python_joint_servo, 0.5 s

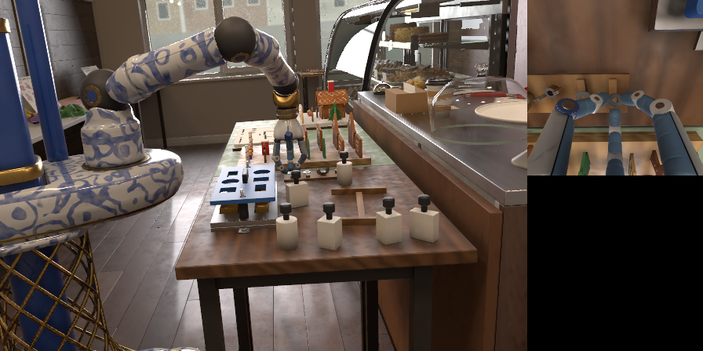R joints -137 -71 -113 98 -72 65 -73, 550 2 32, 1 0 -100, -51 86 0, 20, tips 0 -18 147, 16 9 147, -15 9 147. Torso joints 549. Base. Camera -132 -1203 411, 42 86 -27, 89 -46 -7
arm.servo_j([-2.394, -1.232, -1.978, 1.709, -1.262, 1.134, -1.279])
arm.gripper.move(0.020)
arm.move_thumb(0.000, -0.018, 0.147)
arm.move_index(0.016, 0.009, 0.147)
arm.move_middle(-0.015, 0.009, 0.147)
torso.move(0.549)
base.move(0.000, 0.000, 0.000)

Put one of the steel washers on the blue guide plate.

arm.servo_j([-2.395, -1.233, -1.980, 1.709, -1.264, 1.132, -1.277])
arm.gripper.move(0.007)
arm.move_thumb(0.000, -0.011, 0.147)
arm.move_index(0.011, 0.006, 0.147)
arm.move_middle(-0.010, 0.006, 0.147)
